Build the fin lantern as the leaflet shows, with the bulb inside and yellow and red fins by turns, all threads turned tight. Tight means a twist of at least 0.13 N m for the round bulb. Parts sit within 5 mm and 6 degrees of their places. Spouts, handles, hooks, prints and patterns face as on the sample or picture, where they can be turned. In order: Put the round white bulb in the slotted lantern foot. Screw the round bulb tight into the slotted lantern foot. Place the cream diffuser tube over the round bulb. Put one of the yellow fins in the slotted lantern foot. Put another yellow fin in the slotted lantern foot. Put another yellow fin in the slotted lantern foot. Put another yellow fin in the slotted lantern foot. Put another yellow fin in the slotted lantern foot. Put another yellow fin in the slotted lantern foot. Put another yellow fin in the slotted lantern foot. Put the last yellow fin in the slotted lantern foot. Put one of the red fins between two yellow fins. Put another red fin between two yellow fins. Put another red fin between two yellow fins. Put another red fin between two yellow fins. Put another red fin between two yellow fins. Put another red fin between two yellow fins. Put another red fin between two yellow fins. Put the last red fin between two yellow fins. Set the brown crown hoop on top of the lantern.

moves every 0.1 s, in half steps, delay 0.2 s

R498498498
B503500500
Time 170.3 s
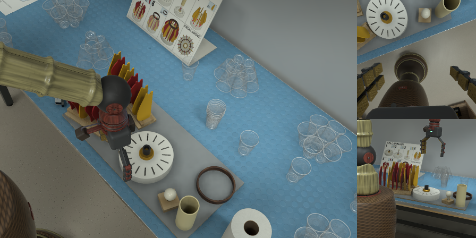C555 R484730368500600500544500410132e391617348

B511500500
B521500500
B528500500
B528500500
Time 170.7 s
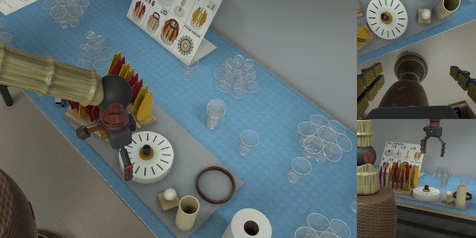C555 R485730369501600500544500410132e393617348

B522500500
hold
hold
hold
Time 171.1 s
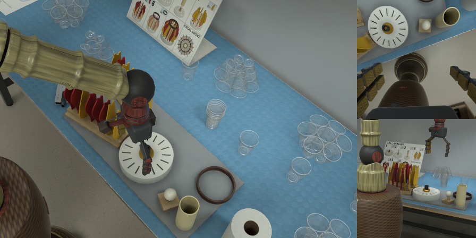C555 R496731375500600500544500410132e402617353

hold
hold
hold
hold
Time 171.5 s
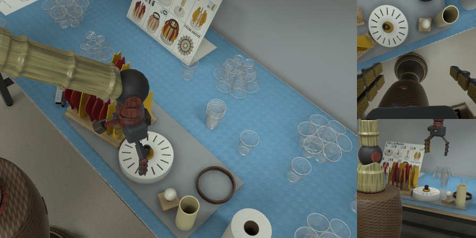C555 R494730373500600500544500410132e402617353

hold
hold
R506508499500492500460
R522526499500480500460
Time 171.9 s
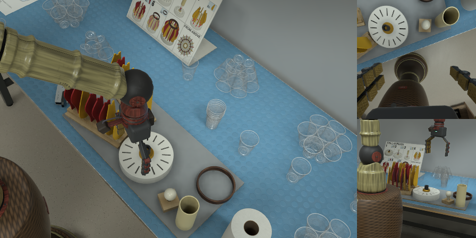C555 R495730374500600500544500410132e402617353

R539554499500460500460
R547572500500440500500
R551588499500416500500
R553592498502402500460
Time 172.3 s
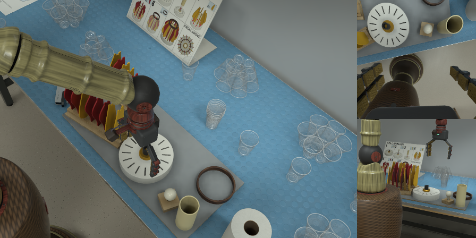C555 R500737374499600500560500420131e409618354

R551594499502394498460
R549594499502392498460
R551596499502392498460
R551600499502396498464
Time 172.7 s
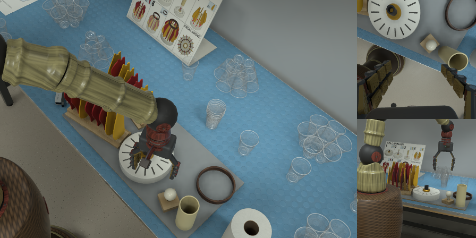C555 R513759374499600500599501485094e430628358

R547596500502412498500
R537584500502434498500
R522562499502462498500
R508540500502482498500
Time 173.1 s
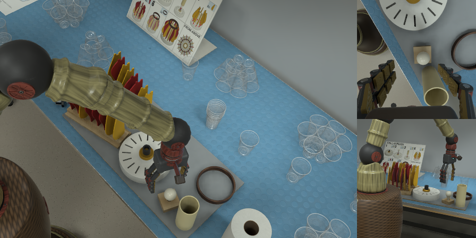C555 R522778374498600500590501545089e446640360

R500518500
R496504501500500498500
R498496500
hold
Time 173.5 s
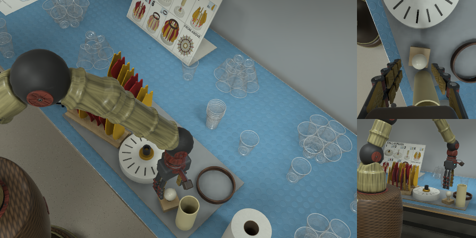C555 R524784374499600501586501552060e450643360

hold
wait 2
R496494499
hold
hold
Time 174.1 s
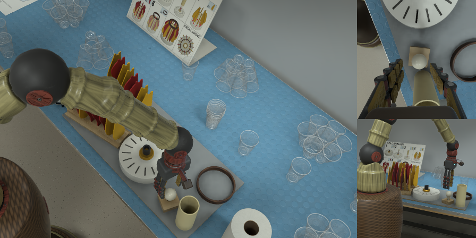C555 R524784374499600500586500551059e449643361

hold
hold
R504506501
R511518502
R511532502
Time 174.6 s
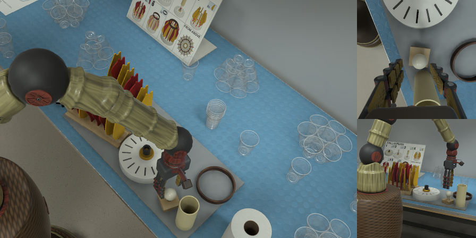C555 R524784374500600500586500551059e450643361

R506540501
R500544500
R498542498
R498534498
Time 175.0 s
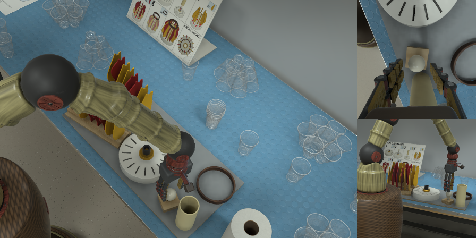C555 R526792374499600500586501551059e455648362

R496526499
R498512500
hold
hold
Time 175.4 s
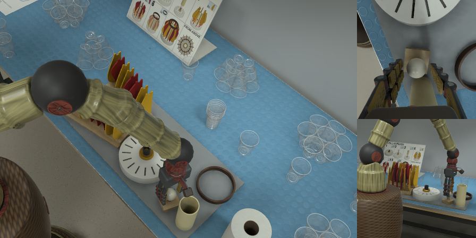C555 R526798374499600500586500551059e457651362

hold
R498496500500500500480
hold
hold
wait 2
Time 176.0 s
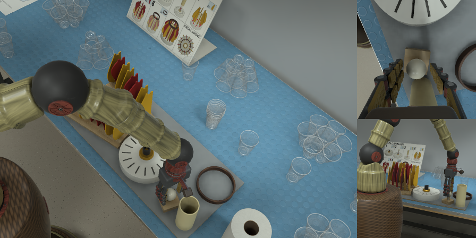C555 R526798375499600500586500551059e457652362

hold
hold
hold
hold
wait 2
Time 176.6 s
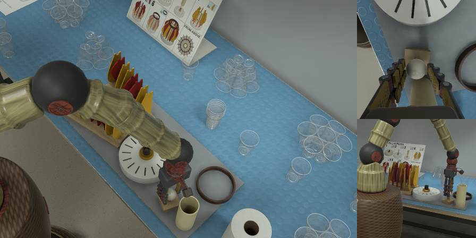C555 R526798374499600500586500551042e457652362

hold
R498488498
R498474498
R494456508500492498500
R485442524500478500500
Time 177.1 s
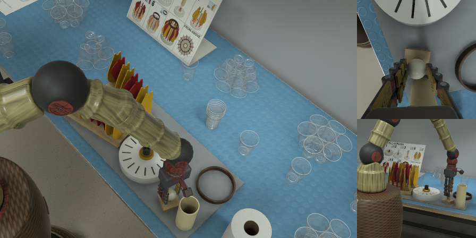C555 R526798374499600500586501551041e457651362

R472434549500456500500
R457434573500432500500
R449440591500412500500
R444446599500402500500
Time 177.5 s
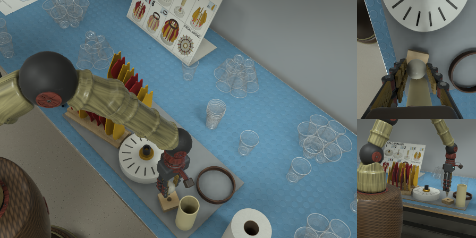C555 R522787381500600500574500568041e448643365

R442454599500400502500
R441462601500400502500
R444476597502412502500
R451490585502432502500
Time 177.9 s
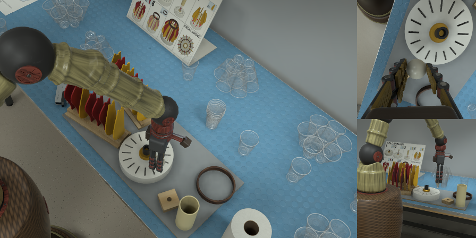C555 R511777400500600499516501599041e438637373

R463506562502454502500
R479518533500474502500
R490520510502488502500
hold
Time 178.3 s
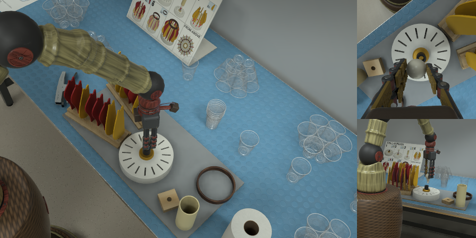C555 R503775415500600499474501597041e435637378

hold
R500494498
hold
hold
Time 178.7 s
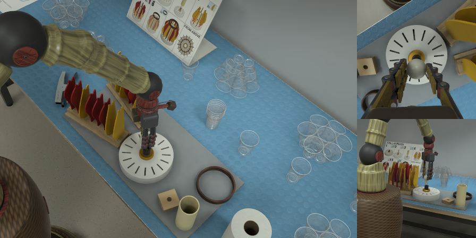C555 R502778417500600500469500595041e435638380

R502502498
R504504499
R504506499
R504504499
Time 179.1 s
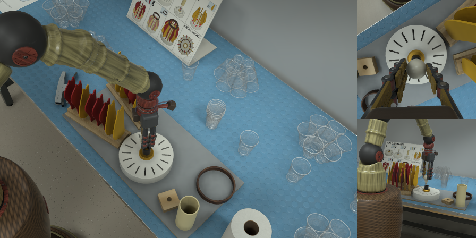C555 R502779417500600500469500595041e436638380

R502506498
R500508498
R498508498
R498508498
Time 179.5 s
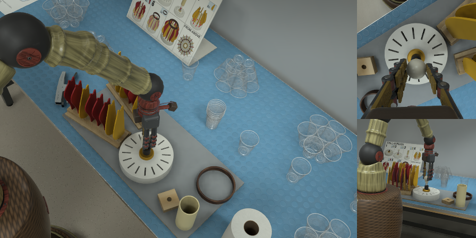C555 R503781418500600500469500595041e437639381

R498496498
hold
hold
hold
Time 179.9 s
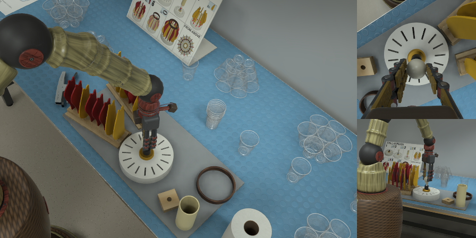C555 R503782418500600500469500595041e438640381

hold
hold
R499490496
R499484496
hold
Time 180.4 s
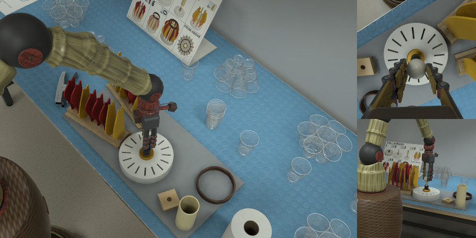C555 R503781418500600500469500595041e437639381

hold
hold
R500496498
hold
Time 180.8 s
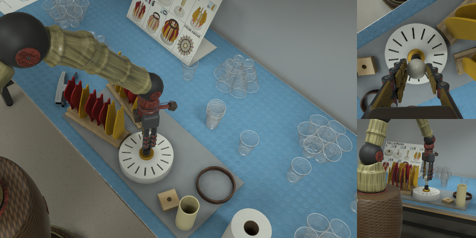C555 R503780418500600500469500595041e437639380

hold
hold
R499496496
hold
hold
R499496496
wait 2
R500498498
R502500500
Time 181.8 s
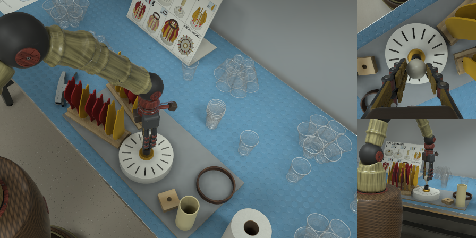C555 R503780417500600500469500595041e437639380

R502504500
R502506498
R500508498
R499508496
R497508497
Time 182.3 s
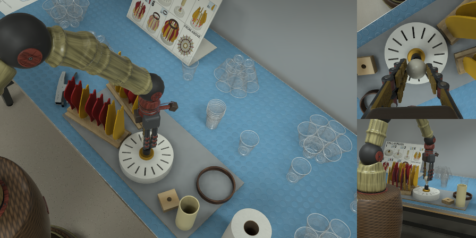C555 R504781418500600500469500595041e438640380

R500508498
R500496498
hold
hold
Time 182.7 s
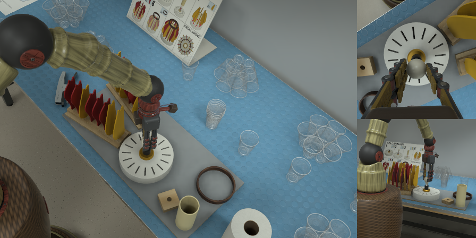C555 R503782418500600500469500595041e438640381

hold
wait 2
R500496498500504500500
R500496498500524500500
R500498498500550500500
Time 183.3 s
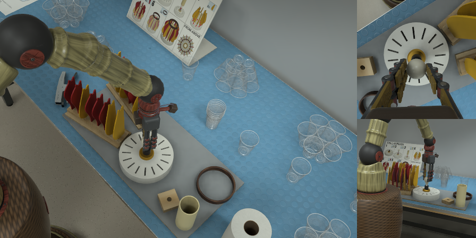C555 R503782418500600500469500595041e438640381

R500498498500582500500
R500498500500602498500
R500498500500614498500
R500498500500616500500
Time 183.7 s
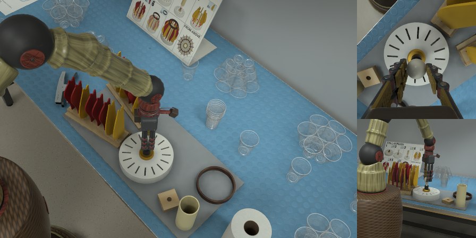C555 R503782418499600500500500600041e438640381

R500498500500616500500
R500498500500616500500
R500498500500616500500
R500498500500616500500
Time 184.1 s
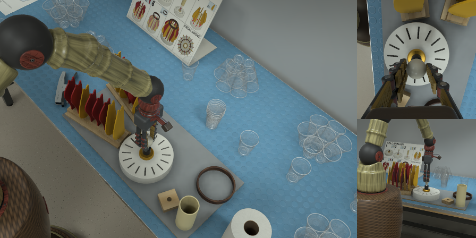C555 R503783417500600500577500564041e438640381

R500498500500616500500
R500498500500616500500
R500498500500616500500
R502498502500616500500
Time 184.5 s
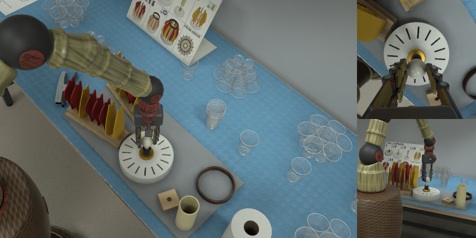C555 R503783417500600500599500490041e438640381

R502498502500616500500
R502498502500618498500
R502498500500618498500
R502498500500616498500
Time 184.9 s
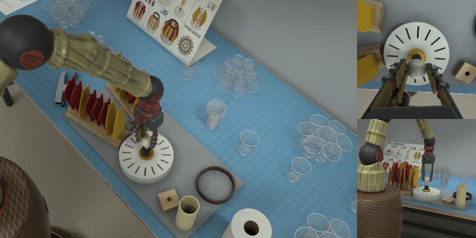C555 R503783417500600500570500428041e438641381

R502498500500616498500
R502498500500616498500
R502498500500616498500
R502498500500616498500
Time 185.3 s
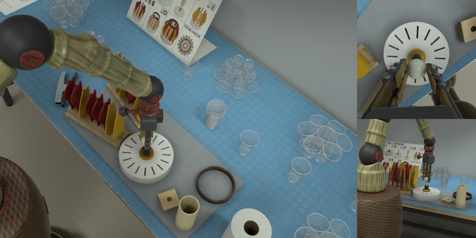C555 R503783417499600500497500400041e438641381

R502498500500616498500
R502498500498616498500
R502498500498616498500
R502498500500616498500
